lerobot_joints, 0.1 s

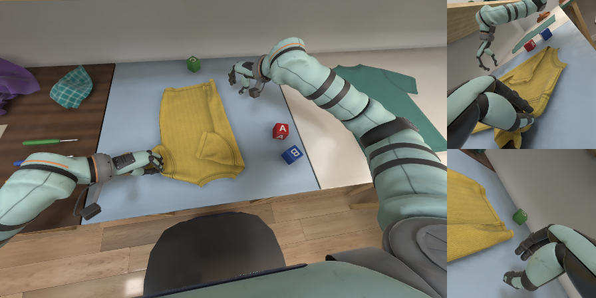R joints 62 54 -36 110 71 -76 51, 605 -130 67, 15 9 -98, 85 50 18, 30, tips 13 18 105, 17 60 105, 3 61 105. L joints 17 61 -13 144 87 -62 16, 363 134 23, 1 -31 -95, -51 82 -27, 0, tips 13 -31 105, 19 -43 106, 4 -41 105. Torso joints 121. Base. Head -9 49. Camera 219 -11 439, 40 -10 -91, -14 -99 4
{"right_j1.pos": 62.3, "right_j2.pos": 54.0, "right_j3.pos": -36.2, "right_j4.pos": 110.0, "right_j5.pos": 70.7, "right_j6.pos": -75.5, "right_j7.pos": 50.6, "right_grip.pos": 37, "right_thumb_x.pos": 12.8, "right_thumb_y.pos": 18.0, "right_thumb_z.pos": 104.5, "right_index_x.pos": 17.4, "right_index_y.pos": 60.3, "right_index_z.pos": 105.2, "right_middle_x.pos": 3.3, "right_middle_y.pos": 60.6, "right_middle_z.pos": 105.0, "left_j1.pos": 16.5, "left_j2.pos": 61.0, "left_j3.pos": -13.1, "left_j4.pos": 143.8, "left_j5.pos": 87.0, "left_j6.pos": -62.3, "left_j7.pos": 16.1, "left_grip.pos": 0, "left_thumb_x.pos": 13.1, "left_thumb_y.pos": -31.3, "left_thumb_z.pos": 105.0, "left_index_x.pos": 18.7, "left_index_y.pos": -42.6, "left_index_z.pos": 105.6, "left_middle_x.pos": 4.0, "left_middle_y.pos": -41.3, "left_middle_z.pos": 104.6, "t1.pos": 121.4, "forward.pos": 0.0, "left.pos": 0.0, "turn_left.pos": 0.0, "pan.pos": -8.6, "tilt.pos": 48.7}

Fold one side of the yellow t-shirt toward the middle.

{"right_j1.pos": 62.3, "right_j2.pos": 54.0, "right_j3.pos": -36.2, "right_j4.pos": 110.0, "right_j5.pos": 70.7, "right_j6.pos": -75.5, "right_j7.pos": 50.6, "right_grip.pos": 37, "right_thumb_x.pos": 12.7, "right_thumb_y.pos": 18.1, "right_thumb_z.pos": 104.5, "right_index_x.pos": 17.4, "right_index_y.pos": 60.3, "right_index_z.pos": 105.2, "right_middle_x.pos": 3.0, "right_middle_y.pos": 60.6, "right_middle_z.pos": 105.3, "left_j1.pos": 16.5, "left_j2.pos": 61.0, "left_j3.pos": -13.1, "left_j4.pos": 143.8, "left_j5.pos": 87.0, "left_j6.pos": -62.3, "left_j7.pos": 16.1, "left_grip.pos": 43, "left_thumb_x.pos": 13.1, "left_thumb_y.pos": -13.3, "left_thumb_z.pos": 104.0, "left_index_x.pos": 18.7, "left_index_y.pos": -64.6, "left_index_z.pos": 104.6, "left_middle_x.pos": 3.0, "left_middle_y.pos": -63.3, "left_middle_z.pos": 105.6, "t1.pos": 121.4, "forward.pos": 0.2, "left.pos": 0.0, "turn_left.pos": 0.0, "pan.pos": -8.6, "tilt.pos": 48.6}
